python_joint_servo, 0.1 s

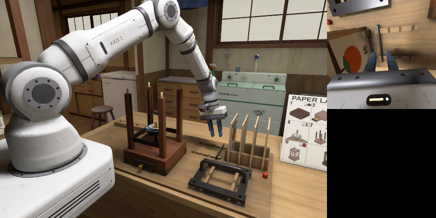R joints 17 58 81 -21 39 1, 657 -240 103, -1 -23 -97, 3 97 -23, 26. Torso joints 588. Base. Camera -166 -444 482, 83 48 -30, 50 -87 -2
arm.servo_j([0.303, 1.013, 1.421, -0.368, 0.683, 0.010])
arm.gripper.move(0.026)
torso.move(0.588)
base.move(0.000, 0.000, 0.000)

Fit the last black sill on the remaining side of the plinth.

arm.servo_j([0.306, 1.034, 1.420, -0.386, 0.641, -0.017])
